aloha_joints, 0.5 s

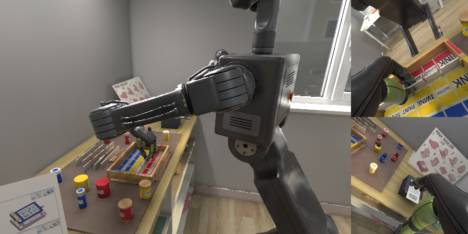R joints 52 84 -40 127 -97 68 -160, 402 -302 1050, -1 -1 -100, 92 40 -1, 96, tips 15 -12 123, 21 106 124, 4 106 125, -13 107 122, -28 104 102. L joints 69 31 -87 79 111 -92 -110, 401 134 847, -4 -1 -100, 91 41 -4, 0, tips 15 -41 124, 23 -53 125, 7 -54 124, -10 -42 56, -22 -41 51. Torso joints 441. Base. Camera -159 684 1301, 56 -76 -33, -80 -60 0
[1.211, 0.548, -1.525, 1.373, 1.940, -1.604, -1.922, 0.00, 0.015, -0.041, 0.124, 0.023, -0.053, 0.125, 0.007, -0.054, 0.124, -0.010, -0.042, 0.056, -0.022, -0.041, 0.051, 0.910, 1.460, -0.691, 2.219, -1.698, 1.186, -2.800, 1.00, 0.015, -0.012, 0.123, 0.021, 0.106, 0.124, 0.004, 0.106, 0.125, -0.013, 0.107, 0.122, -0.028, 0.104, 0.102, 0.441, 0.000, 0.000, 0.000]

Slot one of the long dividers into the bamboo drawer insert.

[1.203, 0.536, -1.529, 1.351, 1.935, -1.608, -1.927, 0.01, 0.017, -0.060, 0.116, 0.021, -0.044, 0.122, 0.005, -0.046, 0.121, -0.010, -0.042, 0.057, -0.021, -0.041, 0.051, 0.910, 1.459, -0.691, 2.219, -1.698, 1.186, -2.801, 1.00, 0.015, -0.012, 0.123, 0.021, 0.106, 0.124, 0.004, 0.106, 0.125, -0.013, 0.107, 0.122, -0.028, 0.104, 0.102, 0.441, 0.000, 0.000, 0.000]
